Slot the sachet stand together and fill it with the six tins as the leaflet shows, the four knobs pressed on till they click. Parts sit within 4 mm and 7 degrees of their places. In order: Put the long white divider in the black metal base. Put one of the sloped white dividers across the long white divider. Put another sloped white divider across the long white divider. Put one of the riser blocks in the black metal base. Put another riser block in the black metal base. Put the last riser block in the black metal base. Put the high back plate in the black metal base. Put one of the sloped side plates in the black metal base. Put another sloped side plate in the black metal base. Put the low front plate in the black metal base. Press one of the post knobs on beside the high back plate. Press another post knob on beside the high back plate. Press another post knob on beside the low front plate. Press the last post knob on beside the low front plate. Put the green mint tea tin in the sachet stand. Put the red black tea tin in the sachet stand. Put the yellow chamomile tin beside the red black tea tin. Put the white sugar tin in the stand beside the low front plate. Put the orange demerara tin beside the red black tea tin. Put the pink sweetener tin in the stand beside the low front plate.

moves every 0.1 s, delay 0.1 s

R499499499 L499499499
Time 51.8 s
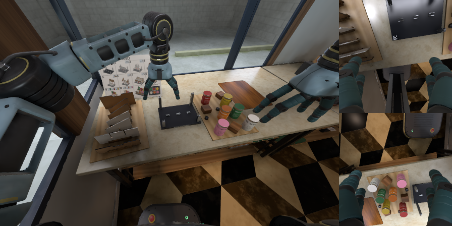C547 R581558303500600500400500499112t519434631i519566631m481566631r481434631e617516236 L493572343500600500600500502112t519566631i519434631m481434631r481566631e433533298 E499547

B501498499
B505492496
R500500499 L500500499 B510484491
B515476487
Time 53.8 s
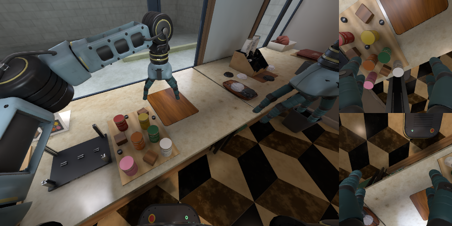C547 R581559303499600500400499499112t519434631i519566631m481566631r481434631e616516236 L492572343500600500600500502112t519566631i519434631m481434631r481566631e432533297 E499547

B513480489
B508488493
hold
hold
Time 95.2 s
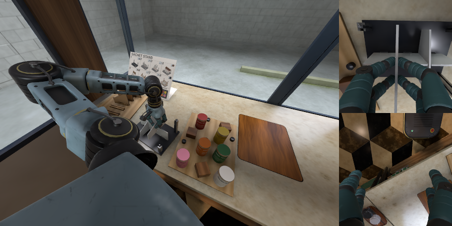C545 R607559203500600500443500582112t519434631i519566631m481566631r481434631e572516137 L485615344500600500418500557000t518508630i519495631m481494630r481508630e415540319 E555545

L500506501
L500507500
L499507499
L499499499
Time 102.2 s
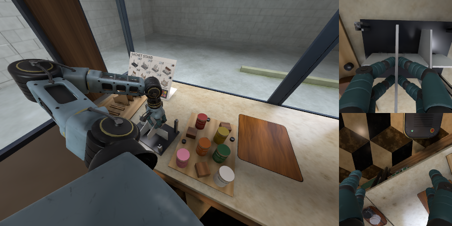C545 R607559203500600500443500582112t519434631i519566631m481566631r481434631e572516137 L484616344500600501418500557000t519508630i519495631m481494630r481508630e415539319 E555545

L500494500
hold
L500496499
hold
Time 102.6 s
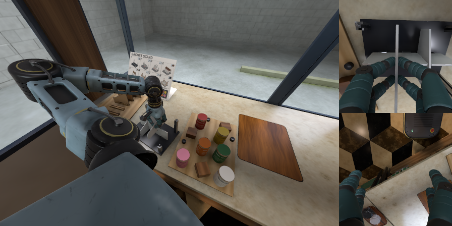C545 R607559203500600500443500582112t519434631i519566631m481566631r481434631e572516137 L485614344499600502418498557000t519508630i519495631m481494630r481508630e415539319 E555545

hold
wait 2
L501501500
L503502501500500499500
L503504501
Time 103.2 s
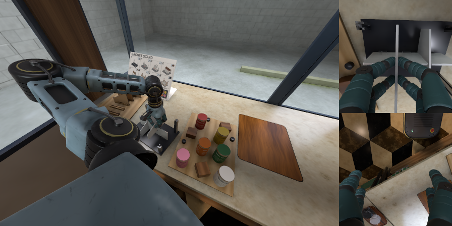C545 R607559203500600500443500582112t519434631i519566631m481566631r481434631e572516137 L485614344499600502418499557000t519508630i519495631m481494630r481508630e416539319 E555545

L502505501
L500506500
L499506499
L499507499
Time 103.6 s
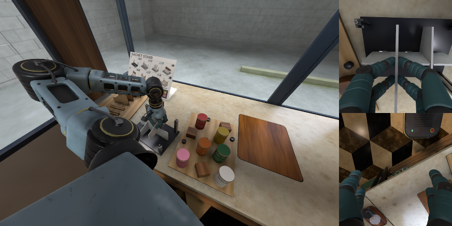C545 R607559203500600500443500582112t519434631i519566631m481566631r481434631e572516137 L486616345500600501418499557000t519508630i519495631m481494630r481508630e416540320 E555545

L500507499
L500507499
L499507499
L499507499
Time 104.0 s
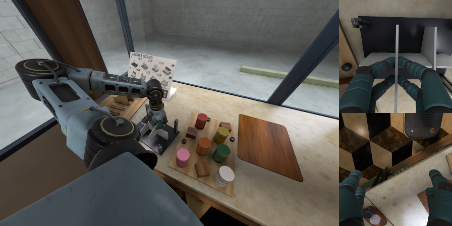C545 R607559203500600500443500582112t519434631i519566631m481566631r481434631e572516137 L486619345500600501418499557000t519508630i519495631m481494630r481508630e417540321 E555545

L499507499
L500506499
L499506499
L499506499
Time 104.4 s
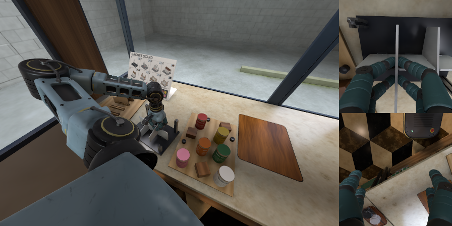C545 R607559203500600500443500582112t519434631i519566631m481566631r481434631e572516137 L486621345500600501418499557000t519508630i519495631m481494630r481508630e417540322 E555545

L499507499
L500507499
L499507499
hold
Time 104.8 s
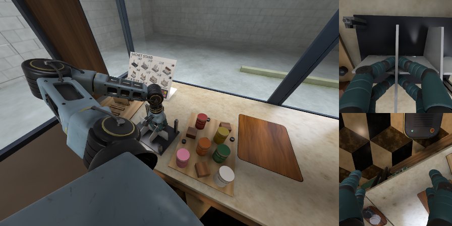C545 R607559203500600500443500582112t519434631i519566631m481566631r481434631e572516137 L486624344500600501418499557000t519508630i519495631m481494630r481508630e418540322 E555545

L499502499
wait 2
L499500499t500491496i500516492m500514492r500484492
L499499499t500500501i500499500m500501500r500501500
Lt500502500i500498500m500498500r500502500
L499497499t500504500i500496500m500496500r500504500
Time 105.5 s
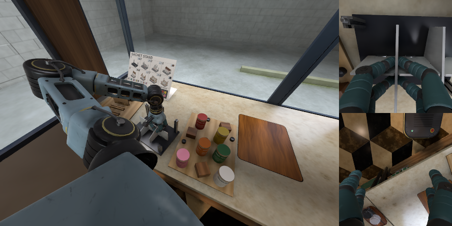C545 R607559203500600500443500582112t519434631i519566631m481566631r481434631e572516137 L485624345500600501418499557000t519510631i519493631m481493631r481510631e418540322 E555545

L499486499t500511500i500486500m500488500r500510500
L501472499500501500500t500517500i500481499m500483500r500515500
L506454500500502500500t499511500i500486499m500486500r500512500e494502493
L515444501500505500500t499505500m500492500r500507500
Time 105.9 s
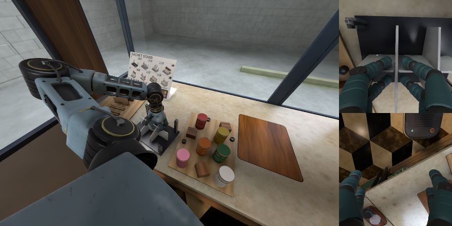C545 R607559203500600500443500582112t519434631i519566631m481566631r481434631e572516137 L486619344500600502418499558027t519523631i519479631m481481631r481520631e417540320 E555545

L535447503500510500500i500498500
L555458505499516500500
L572472506499520500500
L580482507499523500500
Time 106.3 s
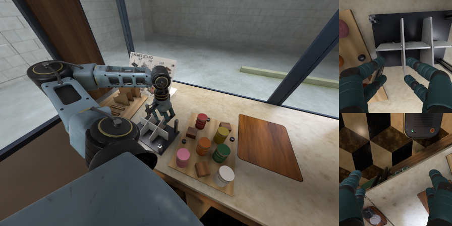C545 R607559203500600500443500582112t519434631i519566631m481566631r481434631e572516137 L498602346500600501426499567033t518525631i519475631m481476631r481524631e426547333 E555545

L584489507500524500500
L584493506500524499500
L584498505501524499500e588530526
L584502505501524499500e587521515
